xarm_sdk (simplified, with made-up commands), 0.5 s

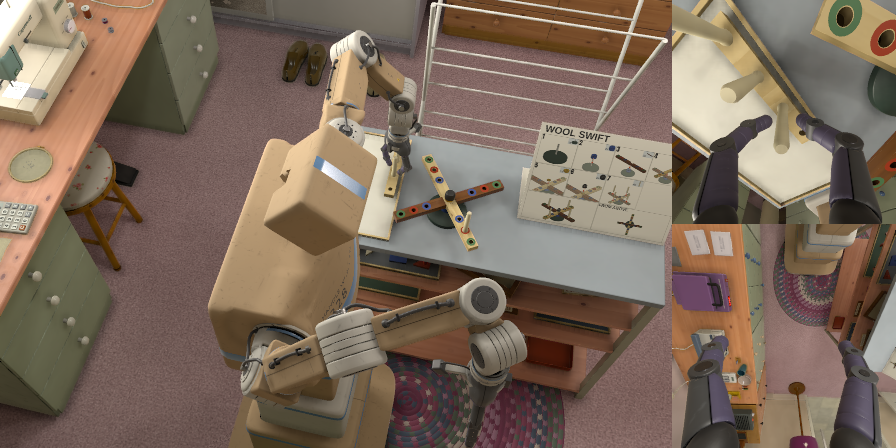R 390 -242 554, 3 0 -100, 0 100 0, 126, tips 0 -74 146, 0 74 147. L 119 600 67, 0 0 -100, 82 -57 0, 27, tips 0 22 146, 0 -21 146. Base. Camera 246 -703 1793, -12 52 -84, 97 23 0
right.set_servo_cartesian([390.0, -242.3, 554.5, 180.0, 1.5, -179.8])
right.set_gripper_position(850)
right.move_thumb(0.0, -74.4, 146.1)
right.move_index(0.0, 73.7, 146.7)
left.set_servo_cartesian([119.4, 599.9, 66.5, -179.8, -0.2, 55.3])
left.set_gripper_position(183)
left.move_thumb(0.0, 22.3, 146.2)
left.move_index(0.0, -21.5, 146.4)
base.move(0.0, 0.0, 0.0)

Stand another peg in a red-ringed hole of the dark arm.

right.set_servo_cartesian([390.1, -242.1, 554.3, 179.9, 1.5, -179.8])
right.move_index(0.0, 73.6, 146.8)
left.set_servo_cartesian([119.4, 599.8, 66.9, -179.8, -0.2, 55.3])
left.set_gripper_position(75)
left.move_thumb(0.0, 13.2, 146.2)
left.move_index(0.0, -13.0, 146.5)
